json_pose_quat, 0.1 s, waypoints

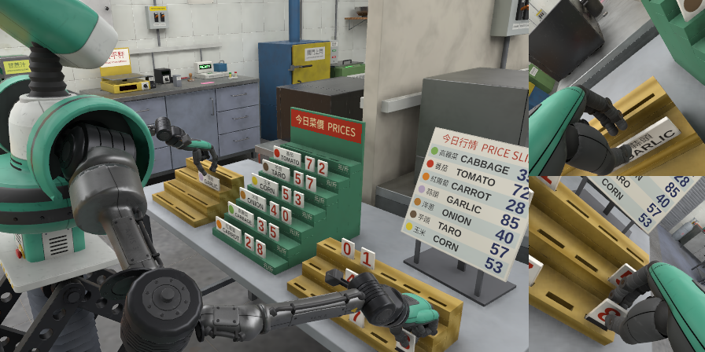R 448 -560 64, 21 0 -98, 98 -1 21, 2, tips 15 39 124, 24 56 125, 6 56 125, -10 40 63, -21 39 57. L 566 315 155, 21 0 -98, -98 1 -21, 18, tips 15 -30 125, 23 -63 126, 7 -64 126, -10 -40 66, -21 -39 59. Base. Camera -191 -930 662, 59 73 -35, 77 -64 -3
{"right": {"position": [0.448, -0.560, 0.064], "rotation": [0.075, 0.706, 0.700, 0.074], "gripper": 0.002, "thumb": [0.015, 0.039, 0.124], "index": [0.024, 0.056, 0.125], "middle": [0.006, 0.056, 0.125], "ring": [-0.010, 0.040, 0.063], "little": [-0.021, 0.039, 0.057]}, "left": {"position": [0.566, 0.315, 0.155], "rotation": [0.074, -0.699, 0.708, -0.073], "gripper": 0.018, "thumb": [0.015, -0.030, 0.125], "index": [0.023, -0.063, 0.126], "middle": [0.007, -0.064, 0.126], "ring": [-0.010, -0.040, 0.066], "little": [-0.021, -0.039, 0.059]}, "base": [0.000, 0.000, 0.000]}

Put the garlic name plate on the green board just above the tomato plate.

{"right": {"position": [0.461, -0.545, 0.144], "gripper": 0.000, "thumb": [0.016, 0.050, 0.120], "index": [0.023, 0.050, 0.123], "middle": [0.006, 0.053, 0.124], "ring": [-0.010, 0.041, 0.058], "little": [-0.020, 0.040, 0.054]}, "left": {"middle": [0.007, -0.064, 0.125], "little": [-0.022, -0.039, 0.060]}, "base": [0.000, 0.001, 0.000]}
